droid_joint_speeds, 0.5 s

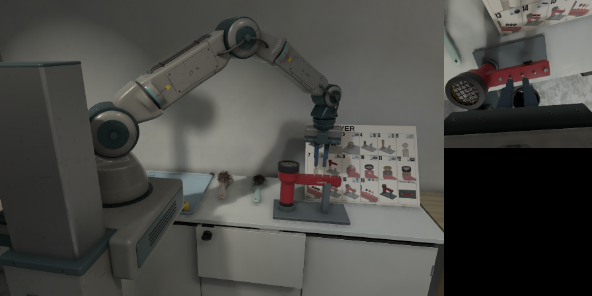R joints 54 53 1 71 0 55 -47, 445 -512 191, 2 0 -100, -11 -99 0, 15. Torso joints 584. Base. Camera -568 -400 557, 93 20 -31, 21 -98 -2

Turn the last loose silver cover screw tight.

[0.21, 0.16, 0.35, -0.27, -0.35, 0.16, -1.47, 0.86, 0.000, 0.000, 0.000, 0.000]
